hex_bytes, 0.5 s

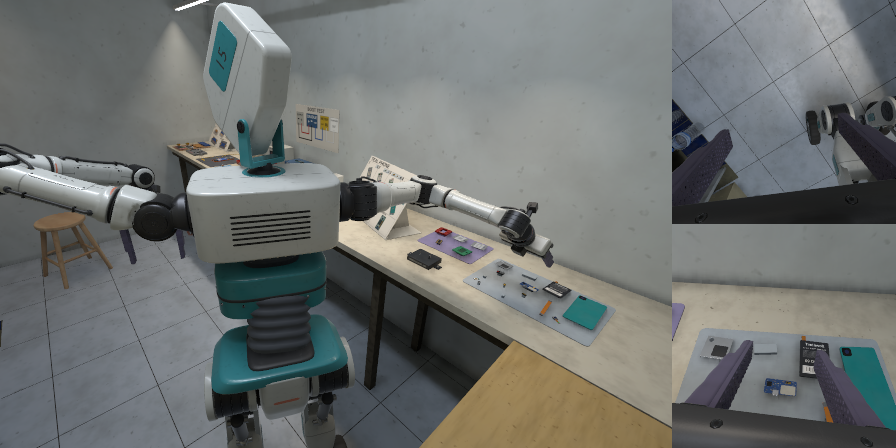R 657 519 899, 65 64 42, 54 0 -84, 74. L -543 532 873, 0 100 0, 96 0 28, 128. Base. Camera 1446, 1 42 91, 100 -2 0

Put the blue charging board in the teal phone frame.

52D82DA5A81880D7F66BA800800800800800800000800800800
